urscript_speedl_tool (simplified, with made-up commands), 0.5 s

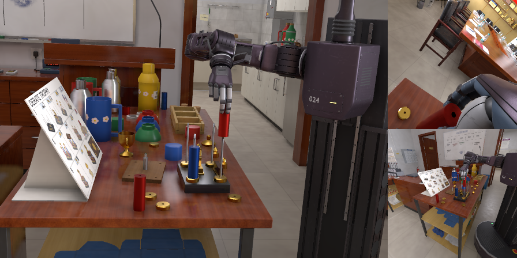R 97 245 1271, 2 100 -2, -3 -2 -100, 22, tips 13 20 105, 21 55 105, 5 54 105, -8 36 47, -19 35 43. Base. Camera 1245, 1 23 97, 100 -5 0

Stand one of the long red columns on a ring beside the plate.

speedl(in_tool([-0.001, 0.000, 0.019, 0.00, 0.00, 0.00]), a=5)
rq_move(233)
set_thumb([0.000, 0.000, 0.000])
set_index([0.000, 0.000, 0.000])
set_middle([0.000, 0.000, 0.000])
set_ring([0.000, 0.000, 0.000])
set_little([0.000, 0.000, 0.000])
set_base([0.000, 0.000, 0.000])
